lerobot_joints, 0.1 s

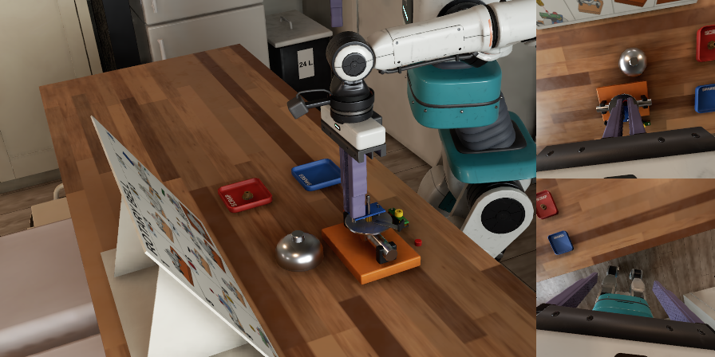R joints 132 10 -86 93 -47 97 -92, 304 19 1166, 0 0 -100, 0 -100 0, 128. L joints 29 118 -36 98 -66 84 16, 290 584 1008, 0 0 -100, 43 -90 0, 11. Torso joints 338. Base. Camera 310 1528 1616, 11 -86 -50, -99 -7 -9
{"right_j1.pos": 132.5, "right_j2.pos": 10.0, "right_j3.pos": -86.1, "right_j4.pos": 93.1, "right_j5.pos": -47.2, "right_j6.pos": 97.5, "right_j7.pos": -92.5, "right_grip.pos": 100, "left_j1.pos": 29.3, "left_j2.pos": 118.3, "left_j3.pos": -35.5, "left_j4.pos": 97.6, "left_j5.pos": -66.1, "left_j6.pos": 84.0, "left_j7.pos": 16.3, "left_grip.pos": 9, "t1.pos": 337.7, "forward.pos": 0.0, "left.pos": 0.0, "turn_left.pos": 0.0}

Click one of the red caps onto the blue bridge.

{"right_j1.pos": 132.5, "right_j2.pos": 10.0, "right_j3.pos": -86.1, "right_j4.pos": 93.0, "right_j5.pos": -47.2, "right_j6.pos": 97.5, "right_j7.pos": -92.5, "right_grip.pos": 100, "left_j1.pos": 29.4, "left_j2.pos": 118.5, "left_j3.pos": -35.6, "left_j4.pos": 97.8, "left_j5.pos": -66.0, "left_j6.pos": 83.9, "left_j7.pos": 16.3, "left_grip.pos": 17, "t1.pos": 337.6, "forward.pos": -0.1, "left.pos": 0.0, "turn_left.pos": 0.0}
